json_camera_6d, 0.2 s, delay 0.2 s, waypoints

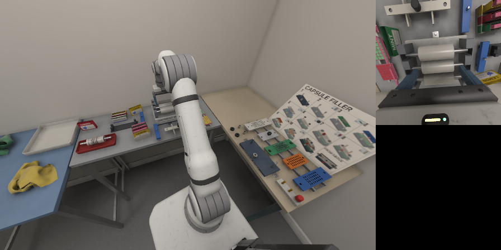R -155 -158 842, 0 68 73, -94 24 -23, 103. Camera 634, 0 -69 -72
{"arm": {"position": [-0.155, -0.158, 0.842], "rotation": [0.334, 0.692, -0.641, -0.943, 0.241, -0.231], "gripper": 0.103}}

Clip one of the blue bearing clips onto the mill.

{"arm": {"position": [-0.184, -0.162, 0.825], "rotation": [0.336, 0.687, -0.644, -0.942, 0.242, -0.233], "gripper": 0.063}}
